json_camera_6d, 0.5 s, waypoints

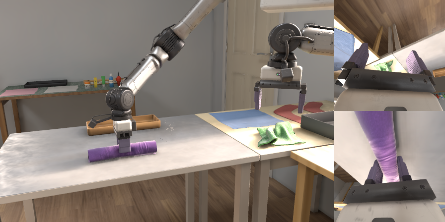R -153 128 1031, 5 98 20, -29 -18 94, 37. L 295 -14 764, 2 97 25, -90 -9 42, 94. Base. Camera 409, -2 -97 -25
{"right": {"position": [-0.153, 0.128, 1.031], "rotation": [-0.956, 0.102, -0.275, -0.290, -0.179, 0.940], "gripper": 0.037}, "left": {"position": [0.295, -0.014, 0.764], "rotation": [-0.430, 0.233, -0.873, -0.903, -0.087, 0.421], "gripper": 0.094}, "base": [0.000, 0.000, 0.000]}

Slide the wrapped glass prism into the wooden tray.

{"right": {"position": [-0.152, 0.134, 1.029], "rotation": [-0.958, 0.094, -0.273, -0.261, -0.685, 0.680], "gripper": 0.030}, "left": {"position": [0.296, -0.014, 0.764], "rotation": [-0.429, 0.233, -0.872, -0.903, -0.086, 0.421], "gripper": 0.094}, "base": [0.000, 0.000, 0.000]}
